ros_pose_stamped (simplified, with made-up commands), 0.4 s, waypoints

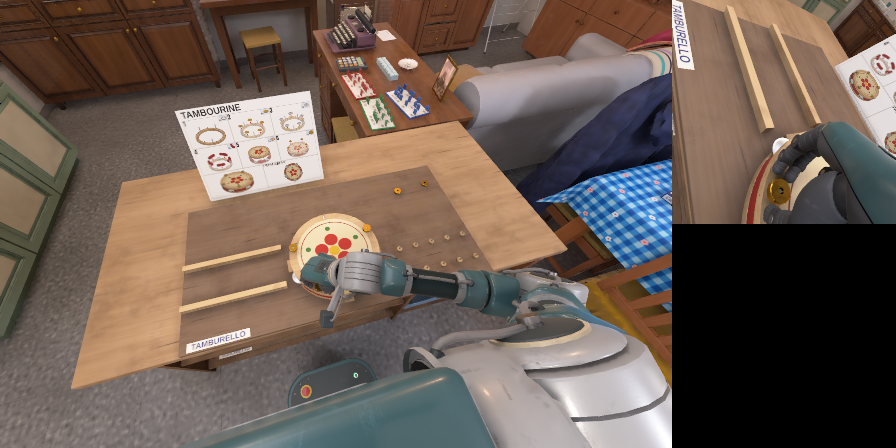R 338 -36 79, 0 -2 -100, 72 70 -1, 29, tips 14 25 124, 24 69 126, 6 69 125, -10 40 63, -22 40 57. Base. Camera 118 -23 723, 52 -14 -84, -27 -96 0
pose: {position: {x: 0.3384, y: -0.0362, z: 0.0788}, orientation: {x: 0.390, y: 0.921, z: -0.008, w: 0.003}}
gripper: {position: 0.0291}
thumb: {thumb_x: 0.0144, thumb_y: 0.0252, thumb_z: 0.1240}
index: {index_x: 0.0236, index_y: 0.0694, index_z: 0.1256}
middle: {middle_x: 0.0061, middle_y: 0.0691, middle_z: 0.1249}
ring: {ring_x: -0.0101, ring_y: 0.0405, ring_z: 0.0628}
little: {little_x: -0.0217, little_y: 0.0398, little_z: 0.0569}
base: {forward: 0.0000, left: 0.0000, turn_left: 0.000}

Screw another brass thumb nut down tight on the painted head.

pose: {position: {x: 0.3392, y: -0.0356, z: 0.0795}, orientation: {x: -0.008, y: 1.000, z: -0.003, w: -0.001}}
gripper: {position: 0.0300}
thumb: {thumb_x: 0.0154, thumb_y: 0.0242, thumb_z: 0.1240}
index: {index_x: 0.0237, index_y: 0.0697, index_z: 0.1256}
middle: {middle_x: 0.0061, middle_y: 0.0685, middle_z: 0.1249}
ring: {ring_x: -0.0101, ring_y: 0.0402, ring_z: 0.0649}
little: {little_x: -0.0217, little_y: 0.0398, little_z: 0.0589}
base: {forward: 0.0000, left: -0.0001, turn_left: 0.001}
